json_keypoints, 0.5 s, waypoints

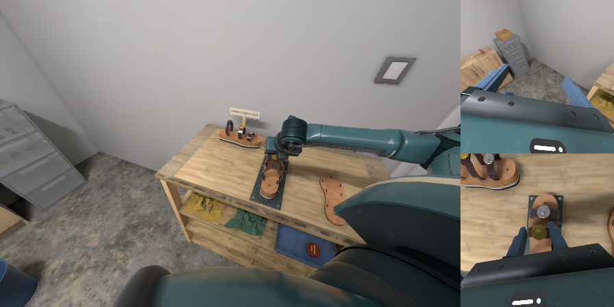R 443 -397 934, 47 -30 -83, -54 -84 0, 43. L 400 416 1234, 95 11 -29, -1 -92 -39, 110. Base. Head -26 40. Camera 106 -37 1325, 69 -33 -64, -43 -90 0
{"right": {"points": [386.8, -361.9, 1034.2, 459.9, -371.0, 934.4, 426.0, -423.9, 934.1]}, "left": {"points": [285.8, 403.4, 1269.4, 398.8, 356.5, 1209.1, 400.7, 476.3, 1259.6]}, "base": [0.0, 0.0, 0.000], "head": [-0.446, 0.696]}

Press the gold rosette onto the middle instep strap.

{"right": {"points": [349.5, -292.5, 1093.5, 422.7, -301.8, 993.7, 388.7, -354.6, 993.5]}, "left": {"points": [285.6, 403.7, 1269.3, 398.7, 356.8, 1209.1, 400.5, 476.6, 1259.5]}}
